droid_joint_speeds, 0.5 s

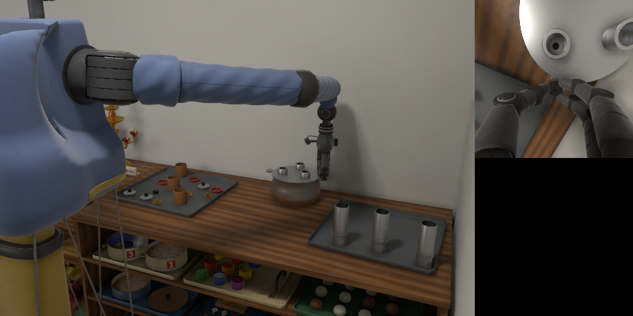R joints 81 42 -91 51 -80 -1 78, 932 -562 137, 0 0 -100, 94 35 0, 13, tips 0 -18 176, 15 18 177, -15 17 178. Torso joints 814. Base. Camera -838 -1066 823, 84 43 -32, 46 -89 -1

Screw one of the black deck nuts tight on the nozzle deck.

[-0.11, -0.02, 0.28, -0.05, -0.10, -0.19, 1.81, 1.00, 0.000, 0.000, 0.000, 0.000, 0.000, 0.000, 0.000, 0.000, 0.000, 0.002, 0.000, 0.000, 0.000]
